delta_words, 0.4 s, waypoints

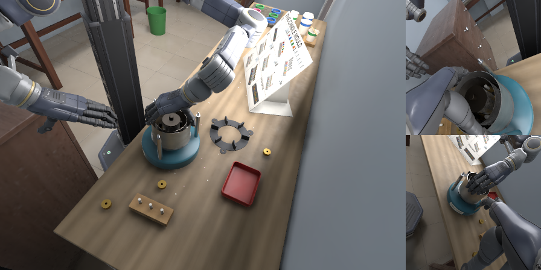R -271 458 374, 0 100 0, 95 0 31, 96, tips 15 -36 107, 21 130 107, 4 131 108, -13 131 104, -31 125 84. L -49 512 470, -1 100 0, 99 1 -16, 96, tips 16 22 118, 21 -115 119, 4 -113 123, -12 -108 121, -28 -104 103. Base. Camera 649, 8 77 63, 100 -10 0

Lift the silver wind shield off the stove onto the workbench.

R right 0t500513510i500485511m500487511r500487510l503490511 L right 1 up 22 tipaway 0t497490503i500516506m501512502r500502501l500500500 B500500500
